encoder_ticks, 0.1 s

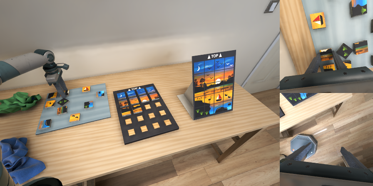R joints 3 112 5 127 -68 83 -144, 386 -461 274, 0 0 -100, 0 -100 0, 128. L joints 72 70 -83 69 88 -79 -62, 570 674 24, 0 0 -100, -87 -50 0, 50. Torso joints 633. Base. Head 17 44. Camera 132 25 613, 69 21 -70, 29 -96 0
2082,3325,2101,3495,1279,2988,409,128,2872,2847,1105,2831,3047,1147,1348,50,633,0,0,2048,2242,2548

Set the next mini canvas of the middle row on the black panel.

2082,3325,2101,3495,1279,2988,409,128,2879,2849,1108,2835,3046,1138,1350,43,634,0,0,2048,2241,2548
